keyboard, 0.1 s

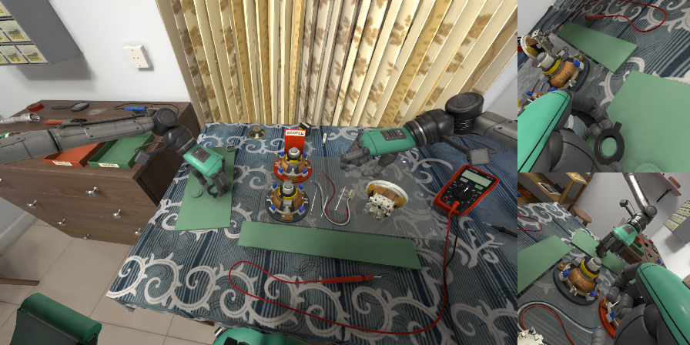R 210 368 323, -34 94 1, -94 -34 3, 22, tips 17 21 106, 17 73 108, 6 44 74, -10 40 66, -22 39 59. L -161 446 357, 2 100 -1, -90 2 43, 38, tips 15 -19 124, 24 -72 125, 7 -73 125, -10 -40 59, -21 -40 54. Base. Head 18 36. Camera 474, -5 73 68, 100 6 0

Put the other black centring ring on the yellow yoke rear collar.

L> r6 x15 ring 0 -1 0 little 0 -1 -2
